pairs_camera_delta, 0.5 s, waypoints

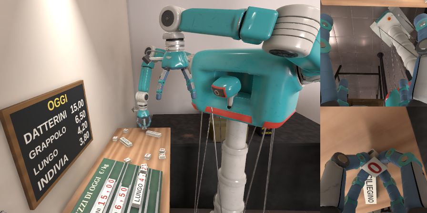R -112 138 1294, 3 95 31, 98 -10 20, 23, tips 0 -17 123, 18 0 123, 0 19 123, -17 0 123. L 49 -48 598, 4 95 31, -68 -20 70, 126, tips 0 73 123, 73 0 123, 0 -73 123, -73 0 123. Base. Camera 573, -4 -95 -31

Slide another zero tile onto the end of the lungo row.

R: position x=+19 y=+5 z=-114 rotation rx=+0.6 ry=-39.1 rz=-8.2 grip=-15 thumb thumb_x=+0 thumb_y=+7 thumb_z=-3 index index_x=-9 index_y=+0 index_z=-3 middle middle_x=+0 middle_y=-11 middle_z=-4 ring ring_x=+8 ring_y=+0 ring_z=-3 | L: position x=+0 y=+1 z=-1 rotation rx=-0.1 ry=+0.1 rz=+0.0 | base forward=+0 left=+0 turn_left=+0.0
